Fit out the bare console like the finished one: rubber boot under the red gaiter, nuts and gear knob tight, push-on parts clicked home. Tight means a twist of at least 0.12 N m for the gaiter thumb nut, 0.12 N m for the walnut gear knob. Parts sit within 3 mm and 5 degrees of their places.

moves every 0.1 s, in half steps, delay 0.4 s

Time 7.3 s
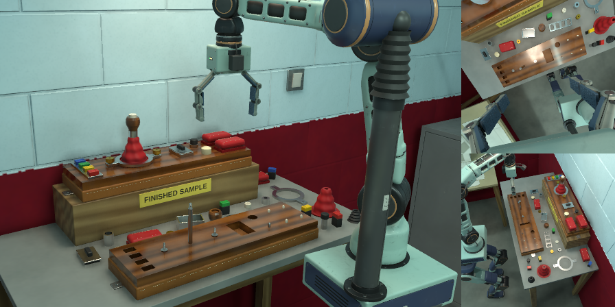C518 R502582577499600500588500547138e580527540

hold
R500494500
R500482500e500482500
R500466500e500464500
R500454500e500456500
R500450500e497458501
R500454500e497460501
R500460500e500460500
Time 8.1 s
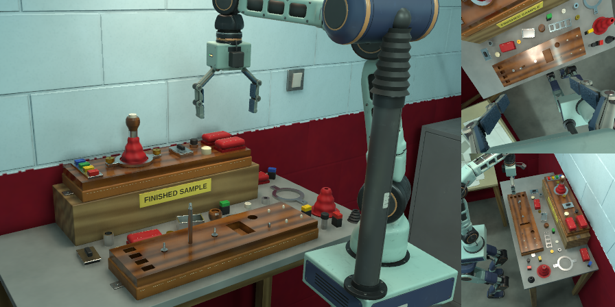C518 R502579577499600500588500547138e580526540

R500462500e500460500
R500472500e503460499
R500488500e503474499
R500498500
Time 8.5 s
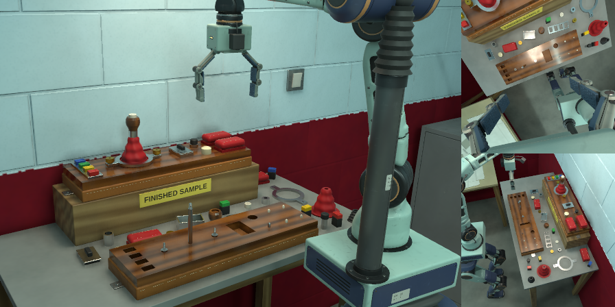C518 R502569577499600500588500547138e580517540

hold
hold
hold
hold
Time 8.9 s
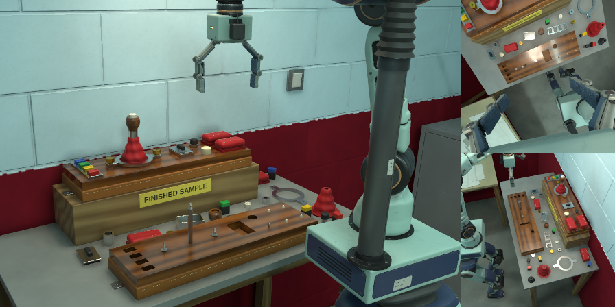C518 R502564577499600500588500547138e580509540

hold
hold
hold
Re505500510
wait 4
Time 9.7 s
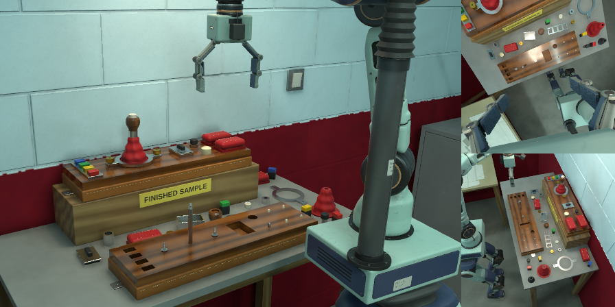C518 R502564577499600500588500547138e580509540

hold
hold
B501501500
B503505502
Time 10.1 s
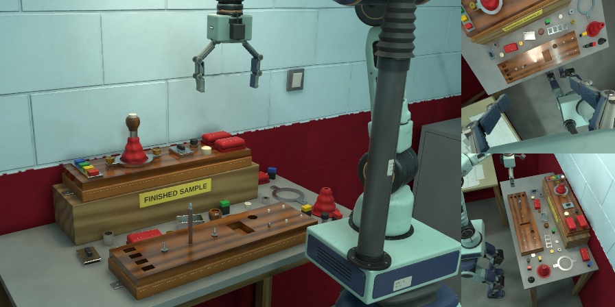C518 R502564577499600501588500547138e581509541

B506511505
B510518508
B513523510
B516528511
B518531513
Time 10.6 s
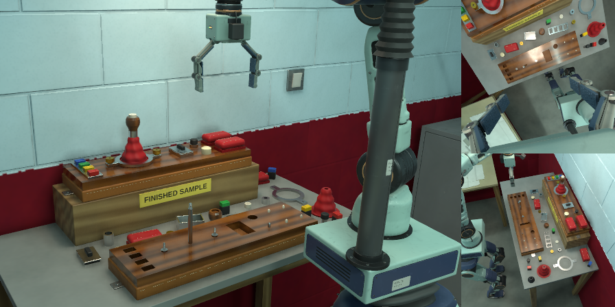C518 R500564577499600500588500547138e580509541

B519534514
B520535515
B520535514
B519533514
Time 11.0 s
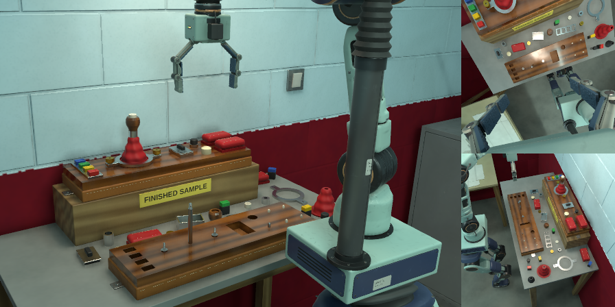C518 R487564574499600501587500550138e569509541

B517531513
B515528512
B513524510
B511519508
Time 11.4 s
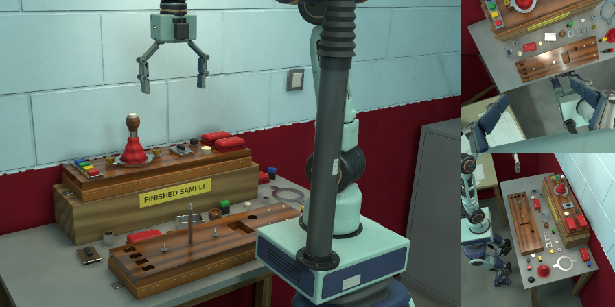C518 R467564569499600501584500554138e550509540

B508513506
B504506503
hold
hold
